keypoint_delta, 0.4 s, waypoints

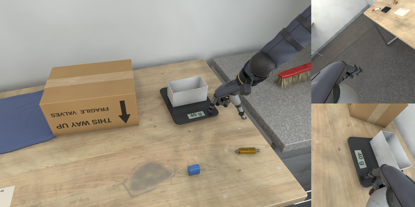R 217 581 612, 14 99 -8, -84 16 52, 72, tips 15 -13 123, 15 106 124, 6 43 75, -10 40 66, -21 39 60. L 157 338 6, 0 100 0, 97 0 23, 96, tips 15 12 123, 21 -106 124, 4 -106 125, -13 -107 122, -28 -104 102. Camera 619, -3 65 76, 100 5 0

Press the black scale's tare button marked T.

R499485501496500502508500494t500505501i500495501m500500501r500500500l500500500 L499500502500501499500501499
